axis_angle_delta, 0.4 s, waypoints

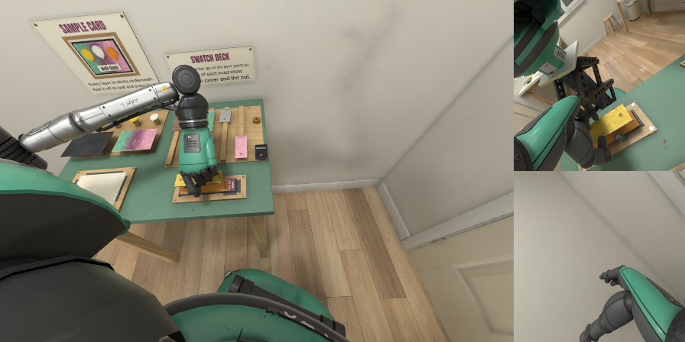R 501 -129 1255, 63 78 -4, 78 -62 11, 96, tips 15 -12 123, 21 106 124, 4 106 125, -13 107 122, -28 104 102. L 308 277 855, 0 3 -100, 91 43 1, 19, tips 17 -23 107, 17 -69 108, 6 -45 64, -10 -42 58, -22 -41 52. Base. Head 23 47. Camera 144 31 1244, 50 26 -82, 38 -92 -6

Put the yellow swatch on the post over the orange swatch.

right position: 0.0 0.0 0.0; index: 0.0 0.0 0.0; ring: 0.0 0.0 0.0
left position: -0.1 0.4 -0.7; rotation: -0.76 -0.06 0.65 0.3; gripper: 0.4; thumb: 0.0 -0.3 -0.1; index: 0.0 0.4 -0.1; middle: 0.0 0.0 0.0; ring: 0.0 0.0 0.0; little: 0.0 0.0 0.0
base: 0.0 0.0 0.0
